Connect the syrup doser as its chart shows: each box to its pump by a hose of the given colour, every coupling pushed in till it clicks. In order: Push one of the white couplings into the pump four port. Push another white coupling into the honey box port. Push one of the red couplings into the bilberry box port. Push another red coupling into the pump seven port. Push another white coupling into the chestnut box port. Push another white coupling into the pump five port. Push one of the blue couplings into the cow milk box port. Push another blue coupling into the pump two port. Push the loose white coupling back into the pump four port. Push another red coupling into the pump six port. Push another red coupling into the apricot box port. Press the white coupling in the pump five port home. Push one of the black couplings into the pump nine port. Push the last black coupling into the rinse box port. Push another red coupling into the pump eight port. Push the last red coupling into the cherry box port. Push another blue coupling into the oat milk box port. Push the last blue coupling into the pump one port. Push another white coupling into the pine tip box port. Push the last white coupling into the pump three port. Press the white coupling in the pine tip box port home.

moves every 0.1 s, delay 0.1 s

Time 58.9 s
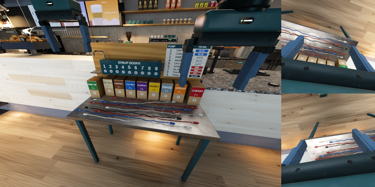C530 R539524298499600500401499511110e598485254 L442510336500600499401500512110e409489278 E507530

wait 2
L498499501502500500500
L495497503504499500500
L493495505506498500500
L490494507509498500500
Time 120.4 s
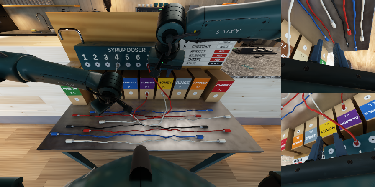C541 R530555339517586548406499534026e593504293 L456591320459587527444500417026e407524300 E500541

R549522490499516500500 L494511502500491500500
R549523497499516500500 L494512503500491500500
R549523499499515500500 L494512503500491500500
R549523499499515499500 L494512503500491500500
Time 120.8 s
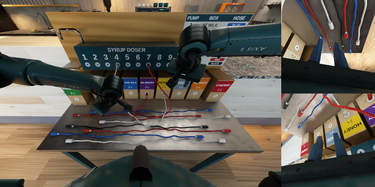C541 R551565336527586542417499555026e606511287 L454596321456587521456500410026e406527301 E500541

R549523499500515499500e525514483 L494512502500491500500
R549523500500514500500e522514482 L494512502500490500500
R548522500500514500500 L494511502500490500500
R548522500500515500500 L495511502500491500500
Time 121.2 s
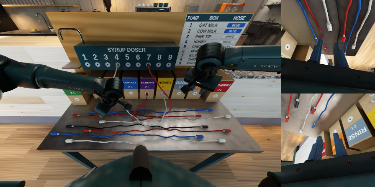C541 R572575336536587535431499572026e616518279 L451601322453587514470500405026e406531301 E500541

R548522500500515500500 L495512503500491500500
R548523499500514499500 L495512502500491500500
R548523499500514499500 L494512502500491500500
R548523499500514500500 L494512502500491500500
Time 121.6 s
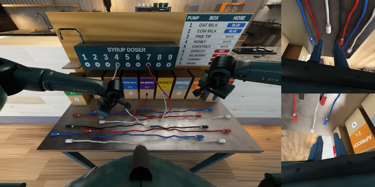C541 R594585336543587526449500586026e624526271 L449606323451587508484500401026e407534302 E500541

R547522499500514500500e510510485 L494512502500491500500
R547523499500515500500e507508489 L494511503500491500500
R546523500500514500500 L495511502500491500500
R544528499500513499500 L495511502500491500500
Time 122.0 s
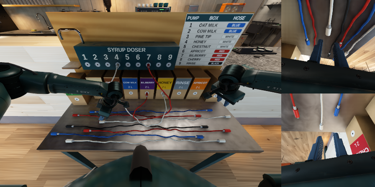C541 R615595336547587516469500595026e628531266 L446611324451587500498499400026e407537302 E500541

R540532499500513499500e503517498 L495510502500492500500
R535534499500511500500e501515501 L496509502500493500500
R530534498500509500500 L497507502500494500500
R521528499500507500500 L498505501500496500500
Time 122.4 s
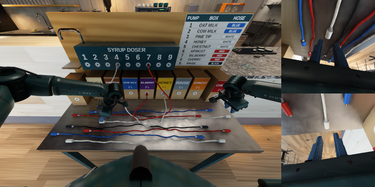C541 R631610336549587507486500599026e628536266 L444615325451587495509499400026e407540302 E500541

R513520499500504500500 L499504500500497500500
R506510499501502500500 L499502500
R502503500
hold
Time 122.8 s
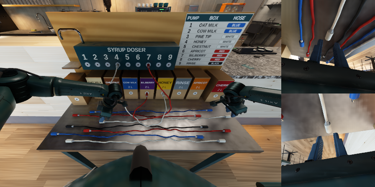C541 R634616336549587505490500600026e628538268 L444616325451587493512499401026e407541302 E500541

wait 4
R499500501
hold
hold
hold
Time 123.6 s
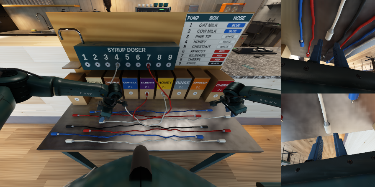C541 R634616336549587505490500600026e627538268 L444616325451587493512499401026e407541302 E500541

R499506500499502500500 L501505500501503500500
R498513501499504499500 L501511500501506500500
R498515502500503499500 L500515500500505500500
R499514501500502500500 L500516500500504500500
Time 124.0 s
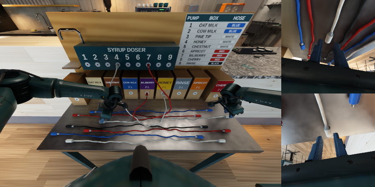C541 R634620336550587502494501600026e626540271 L444620325451587497506500400026e407542302 E500541

R500513500 L501515500
R500511500 L501512500
R500506500 L500507500
hold
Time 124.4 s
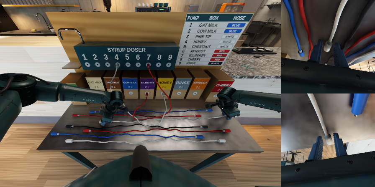C541 R633625337550587502495501600026e625541273 L445625325451587498504500400026e408545303 E500541

R500501500
R500501500500500500474 L499501500500500500474
hold
L499501501
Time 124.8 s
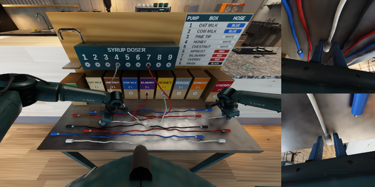C541 R633625337550587502495500600016e625541273 L445625325451587498504500400015e408545303 E500541

hold
hold
hold
R496491500500499500500 L500489501500502500500e499490500
R492479500500497500500 L500475502500504500500
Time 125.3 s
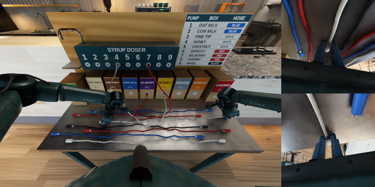C541 R633624336550587502495501600014e625541272 L444625325451587498504500400014e408544303 E500541

R487466502500495500500 L501461503500506500500
R484459502500494500500 L501453504500508500500
R482455502500494500500 L502448504500508501500
R482455502499493500500 L501447504500508501500e495469493
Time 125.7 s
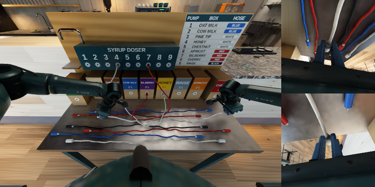C541 R627609337549587507487500599014e627536268 L445607327451587504493501400014e405533301 E500541

R482454502499493500500 L502446504500508500500e498461491
R482454502500493500500 L501446504499508500500e500460489
R482454502500493500500e499485498 L501446504499509501500e501459487
R482455502499494500500e497484500 L502448505500510501500e501462485
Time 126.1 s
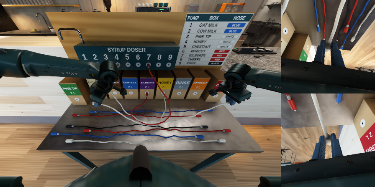C541 R619588338548587512475500597014e628530266 L445583328451587510481500402014e404515296 E500541

R479455502500493500500e496484503 L503450506500513500500e502463483
R477457503500492500500 L503454507500516500500e500471483
R473459504500491500500 L504464508500517500500
R468463505499490500500 L504476509500518500500
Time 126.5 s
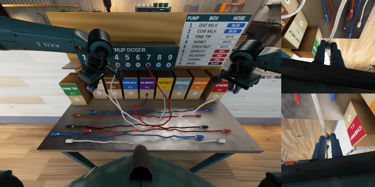C541 R609569339547587518464500593014e625524268 L447562331455587520460500408014e404503289 E500541

R463468506499488500500 L504488510500518501500
R459473507500487500500 L505497509501518501500
R456479507500487501500 L506503509501518500500
R453485508500486501500e482483517 L505506509500518500500
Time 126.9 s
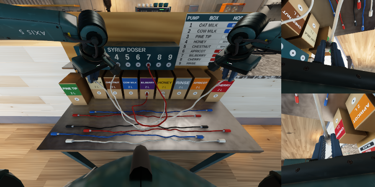C541 R593555341543587526447501585014e619517274 L449558335461586532436500423014e401504287 E500541

R451490509500486500500 L505507508500518500500
R450493509500486500500 L506507508500519500500
R450495509500486501500 L506507508500519500500
R451496509500485501500 L505508508500518500500
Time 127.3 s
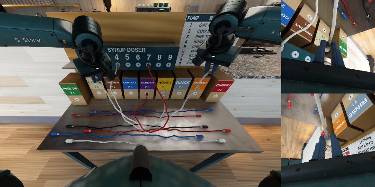C541 R571551344537587534431501572014e610511283 L452561339472586542417500444014e398507287 E500541

R450497508500485500500 L505507508500518500500
R450496508500486500500e473490517 L506508507500518500500
R450495509500486501500e471490516 L506511508500518500500
R450495509500486501500e471493516 L505515510500518500500
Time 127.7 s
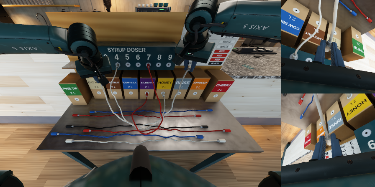C541 R549549348528587541416501555014e597507291 L454564342484587548405500469014e394511286 E500541

R449496508500485501500e470495516 L505526513500517500500
R449496508500485500500 L505537515500516500500
R450496508500485500500 L504545516500513500500
R450496508500486501500 L502549516500508500500
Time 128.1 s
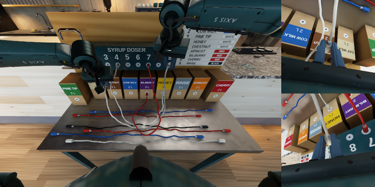C541 R526547351518587546406501535014e583505298 L456577348497587550400500494014e392520288 E500541

R449496508500486501500 L502551516501504500500
R450496507500486500500 L501550515
R451496507501486500500 L500549514500501500500
R456497507501487501500 L500546513
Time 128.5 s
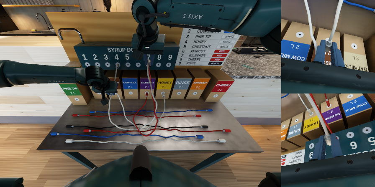C541 R504545355508587549401501514014e568505302 L457600355500587550400500500014e395530294 E500541

R466497505500490501500 L500537511
R477498503500493500500 L500525507
R488499501 L501512503
hold
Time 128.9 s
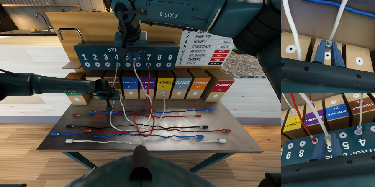C541 R491544356501587549400501501014e559506303 L457614359500587550400500501014e398537296 E500541

L500500500
hold
hold
hold
hold
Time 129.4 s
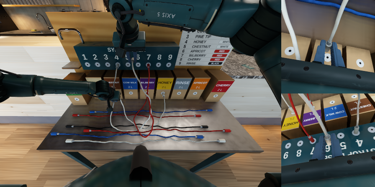C541 R491544356501587550400501501014e559506303 L457614359500587550400500500014e398537296 E500541

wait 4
L496499508500499500500
L493497517
L493497519501500500500
L495498517
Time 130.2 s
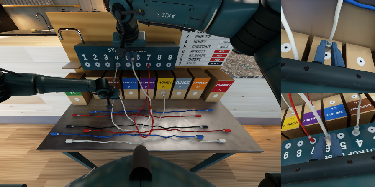C541 R491544356501587550400501501014e559506303 L455613365500586551400500500014e398537297 E500541

L497499514
L499499511
L500499509
L500499511
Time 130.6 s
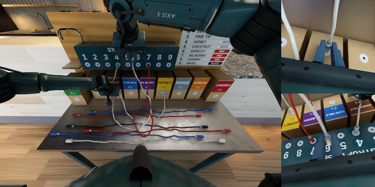C541 R491544357501587550400501501014e559506303 L454613369500586550400500500014e400537298 E500541

L500499513501499500500
L499498515
hold
L499497514
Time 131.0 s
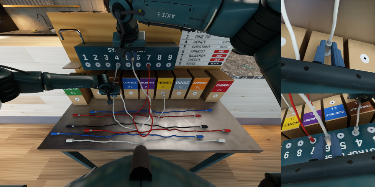C541 R491544357501587550400501501014e559506304 L454613371499588548400500499014e402537300 E500541

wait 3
L499496514
L499495513
L499494513
L500493512
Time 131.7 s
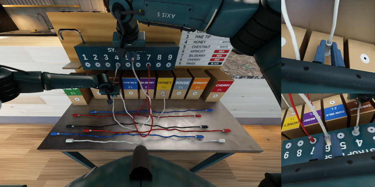C541 R491544357501587550400501501014e560506304 L454613370499588548400500499014e401537299 E500541

Le502496501
L500492512
hold
hold
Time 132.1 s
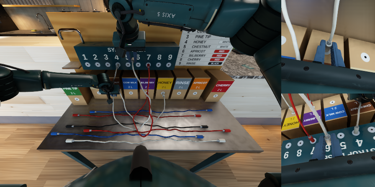C541 R491544357501587550400501501014e560506303 L454612371499587548400500499014e402536299 E500541

hold
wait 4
L500496502
L500497498
L500497497
